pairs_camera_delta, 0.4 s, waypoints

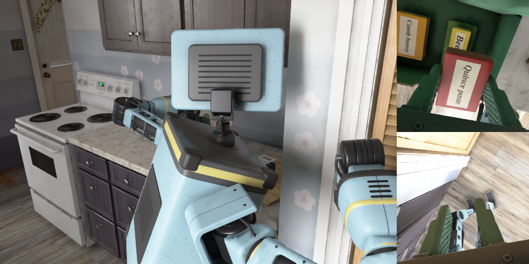R 359 216 791, 20 80 56, 5 56 -83, 29. L -24 95 1610, 5 94 35, 82 16 -55, 49. Base. Camera 765, -3 -94 -35

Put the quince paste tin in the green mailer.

R: position x=+0 y=+0 z=+0 rotation rx=+0.0 ry=+0.0 rz=+0.1 | L: position x=-66 y=+7 z=+65 rotation rx=+0.5 ry=+0.8 rz=+0.9 grip=-10 | base forward=+0 left=+0 turn_left=+0.0
